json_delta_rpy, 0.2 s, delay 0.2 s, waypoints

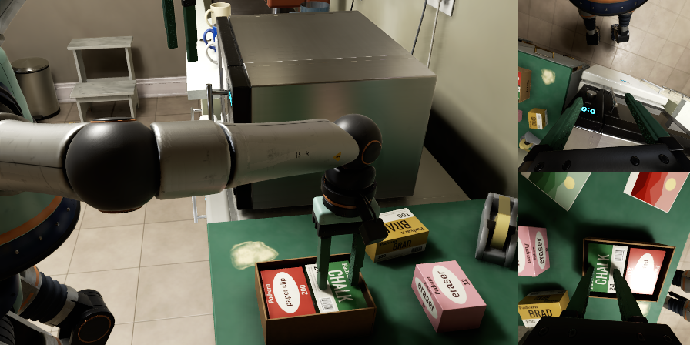R 436 -504 60, 0 0 -100, -92 40 0, 35. L 406 -59 287, 0 0 -100, 0 100 0, 80. Camera 71 -886 572, 44 72 -54, 85 -52 -1

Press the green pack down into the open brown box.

{"right": {"position": {"x": -0.8, "y": 0.5, "z": 2.0}, "rotation": {"roll": -0.6, "pitch": 0.0, "yaw": 0.0}}, "left": {"position": {"x": 0.5, "y": -0.3, "z": -0.3}}}
